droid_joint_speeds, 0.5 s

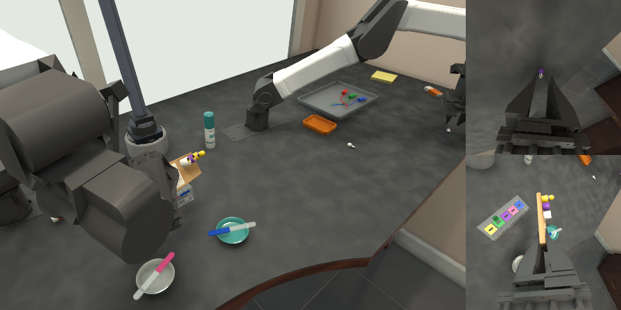R joints 24 17 94 70 46 45, 291 -43 153, -29 63 -72, 44 75 49, 8. L joints -50 57 40 77 88 -110, 373 731 34, 9 5 -99, 86 50 10, 24. Camera 623 -146 447, -66 43 -61, 54 84 0

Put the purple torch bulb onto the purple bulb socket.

[0.00, 0.00, 0.00, 0.00, 0.00, 0.00, 1.00, 0.00, -0.02, 0.17, -0.14, 0.01, 0.01, 0.68]
